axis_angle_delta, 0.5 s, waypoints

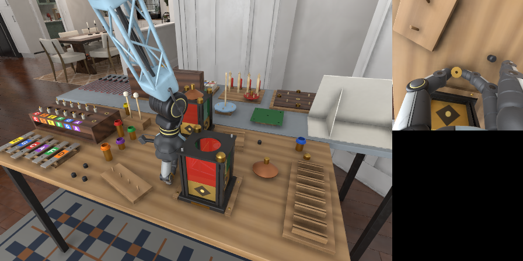R 601 -111 25, 2 9 -100, 100 7 3, 19, tips 0 -25 176, 30 105 172, 0 17 177, -30 123 159. Base. Camera 99 -362 541, 81 25 -53, 27 -96 -4

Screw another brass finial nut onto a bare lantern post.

position: 0.0 0.7 1.3; rotation: -0.85 -0.29 -0.44 1.1; gripper: 0.4; thumb: 0.0 0.6 -0.1; index: 0.0 0.3 -0.2; middle: 0.0 -1.1 -0.4; ring: 0.0 0.5 -0.4
base: 0.0 0.0 0.0
